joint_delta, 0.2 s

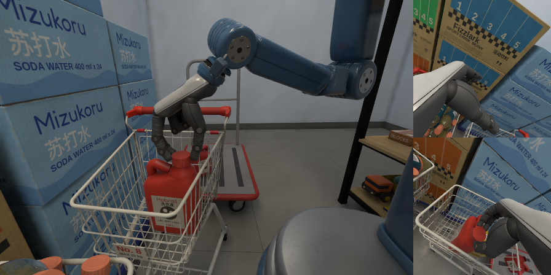R joints -10 5 -29 118 -24 -79 38, 516 -76 608, -1 -1 -100, 98 -18 -1, 42, tips 20 33 177, 34 97 178, 8 95 178, -15 61 79, -31 59 72. L joints -9 49 -6 142 26 -49 101, 594 204 957, 41 -80 -44, -88 -48 5, 136, tips 21 15 175, 30 -148 177, 6 -149 178, -18 -150 173, -40 -147 146. Torso joints 328. Camera 418 355 810, 7 -93 -35, -100 -6 -3

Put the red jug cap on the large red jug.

R501502497498501499504501t501501500i500501500m500501500r500500500l501500500 Li500500500m500500500
